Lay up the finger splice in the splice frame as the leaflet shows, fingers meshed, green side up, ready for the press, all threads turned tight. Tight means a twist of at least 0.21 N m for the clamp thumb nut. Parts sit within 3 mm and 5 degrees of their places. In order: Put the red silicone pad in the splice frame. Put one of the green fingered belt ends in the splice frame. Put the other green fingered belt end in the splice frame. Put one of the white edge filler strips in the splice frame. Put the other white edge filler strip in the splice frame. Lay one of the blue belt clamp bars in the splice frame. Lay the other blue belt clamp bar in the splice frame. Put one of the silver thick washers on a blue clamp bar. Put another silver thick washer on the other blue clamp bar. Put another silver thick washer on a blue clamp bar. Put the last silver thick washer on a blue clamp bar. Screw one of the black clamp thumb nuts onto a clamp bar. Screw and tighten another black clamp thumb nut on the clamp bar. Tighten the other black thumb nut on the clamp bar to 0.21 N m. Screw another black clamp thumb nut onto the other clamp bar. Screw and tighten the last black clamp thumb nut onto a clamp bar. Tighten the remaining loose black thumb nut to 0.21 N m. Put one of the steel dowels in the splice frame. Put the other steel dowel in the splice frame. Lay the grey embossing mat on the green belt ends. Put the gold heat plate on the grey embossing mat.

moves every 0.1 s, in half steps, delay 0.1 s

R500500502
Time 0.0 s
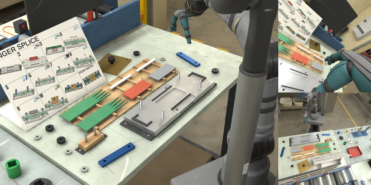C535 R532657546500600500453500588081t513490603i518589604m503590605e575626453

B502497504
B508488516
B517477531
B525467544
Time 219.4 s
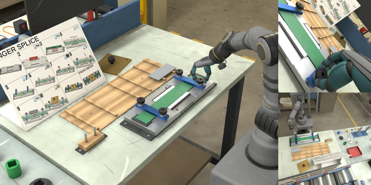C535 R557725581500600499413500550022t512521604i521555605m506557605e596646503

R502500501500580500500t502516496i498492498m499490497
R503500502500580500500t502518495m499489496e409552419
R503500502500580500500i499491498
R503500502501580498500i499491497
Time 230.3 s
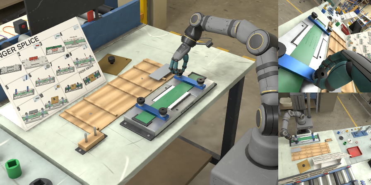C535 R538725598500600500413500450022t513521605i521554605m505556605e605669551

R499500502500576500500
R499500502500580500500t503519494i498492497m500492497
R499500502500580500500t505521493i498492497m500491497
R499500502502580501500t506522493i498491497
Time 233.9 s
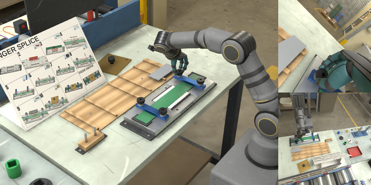C535 R537726598500600501574499567020t513523604i520554605m505557605e577659526

R505500496498532499500e485520521
R505500496498530499500
R505500496498528499500
R505498496498528499500
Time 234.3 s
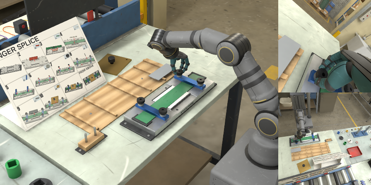C535 R537726598500600501585499553020t512523604i520554605m505557605e574662529

R506498494498528499500
R504498493498530499500
R504498493498530499500
R503500495497530498500
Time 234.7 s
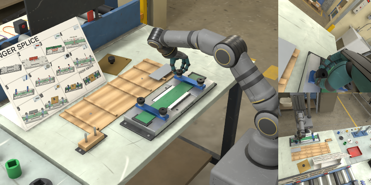C535 R537726598500600502592499539020t512523604i520554605m505558605e571666532

R504500493496528500500
Rt507520494m499487495
R504498493497512501500
hold
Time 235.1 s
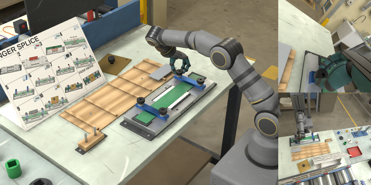C535 R537726599500600501596500528020t512523604i520553605m505557605e569669534

R501498498500498500500
hold
hold
hold
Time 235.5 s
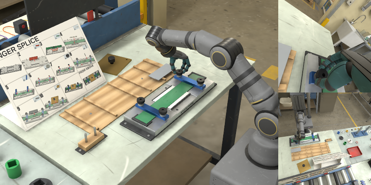C535 R537726599500600502595500530020t512523604i520553605m505557605e569668534

hold
Rt506513496i499494498m500492497
Rt501503500i500499500m500498500
Rt500499500i500501500m500501500
Rt500499500i500502500m500501500
Rt500499500i500502500m500502500
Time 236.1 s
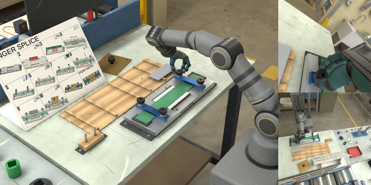C535 R537725599500600502596500529025t511520605i521555605m505559606e569668534

Rt500498500i500502500m500502500
Rt501495500i499506500m500505500
Rt501496500i499507500m500503500
Rm500501500
Ri500502500m500499499
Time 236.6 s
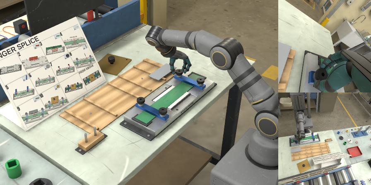C535 R537725598500600501596500529033t512517605i520560605m505563606e569668534

R502496501t501506500i500495500m500495499
R502482501i500495500m500494500
R498470499500498500500i500495500m500495500
R490466494500492500500i500499500m500499500
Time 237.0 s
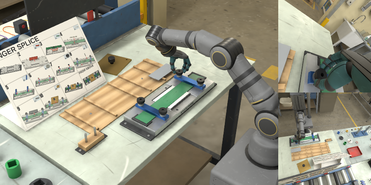C535 R537724598500600501596500529026t513520605i520558605m505559606e569668534

R473468483500480500500t501509498i500496499m500496498
R447476468500462500500t501512497i499494499m500495498
R424482452500444500500t501511497i499494499
R406486439500430500500t499495501i500501501m500501501
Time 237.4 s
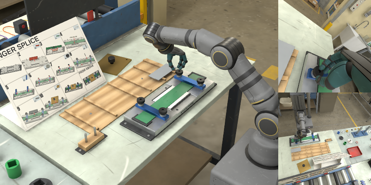C535 R532720595500600501591500541012t514530603i519553605m505554604e569667532

R397488431499420502500i501503501m500502502
R393490426499416502500
R392492423499414502500
R393494422500414500500
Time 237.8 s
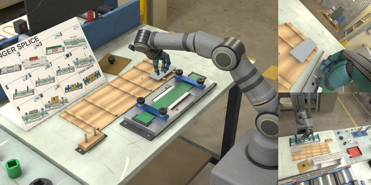C535 R514718584499600500561500579020t513523604i520555605m505556606e569663523

R395496418500414500500
R399496416500414500500
R403496413500414500500
R405496410499414502500
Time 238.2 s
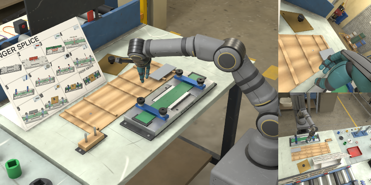C535 R497717571500600500518500598020t512523604i520555605m505556606e569661518

R409498408499414502500
R413498403499414502500
R415498400500414500500
R419498398500414500500e500500500
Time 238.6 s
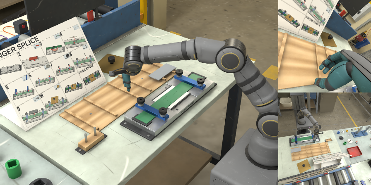C535 R484717558500600499477500597020t512523604i520555605m505556606e569660516

R423498395499414502500
R427498393499414502500
R431500390499414502500
R434500388499414502500
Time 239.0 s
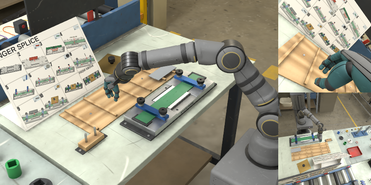C535 R471717541500600499435501576020t512523604i520555605m505556606e568660516

R437502387499416502500
R438502386499416502500
R442506388499418502500
R448508396499424502500
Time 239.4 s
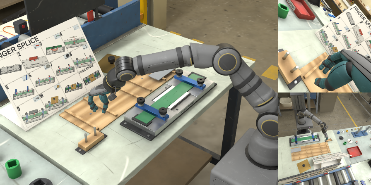C535 R459718521500600500406500534020t512523604i520555605m505556606e563665517

R457512413497436501500
R470516442497456501500
R483518466
R492512486499488502500
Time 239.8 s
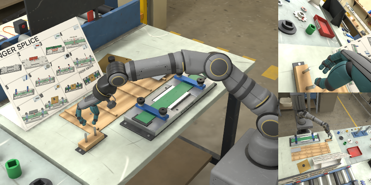C535 R453720509500600499400500506020t512523604i520555605m505556606e558671518

R499506495
R500502500500498500500
hold
hold
hold
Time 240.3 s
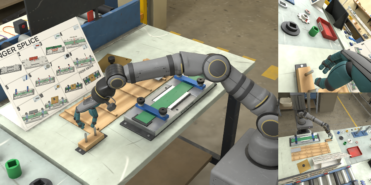C535 R453721509500600499400500503020t512523604i520555605m505556606e557672518

hold
hold
R503498502
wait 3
R498500499
R497504493
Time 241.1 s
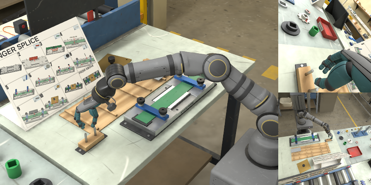C535 R453721509500600499400500504020t512523604i520555605m505556606e557672518

R494512487
R491520483
R492524486
R493528491502498501500
